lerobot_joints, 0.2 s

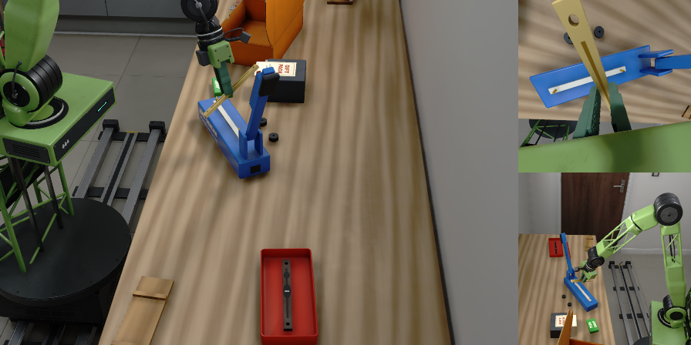R joints -2 15 128 -22 21 -24, 668 -6 144, 29 -12 -95, 67 -68 29, 15. Torso joints 541. Base. Camera 1272 -1378 1088, -28 73 -62, 94 35 -2
{"j1.pos": -2.4, "j2.pos": 15.2, "j3.pos": 128.1, "j4.pos": -21.6, "j5.pos": 21.3, "j6.pos": -23.9, "grip.pos": 15, "t1.pos": 540.7, "forward.pos": 0.0, "left.pos": 0.0, "turn_left.pos": 0.0}

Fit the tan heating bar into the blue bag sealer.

{"j1.pos": -3.4, "j2.pos": 15.7, "j3.pos": 128.3, "j4.pos": -27.7, "j5.pos": 22.0, "j6.pos": -36.3, "grip.pos": 9, "t1.pos": 540.8, "forward.pos": 0.1, "left.pos": -0.2, "turn_left.pos": 0.0}
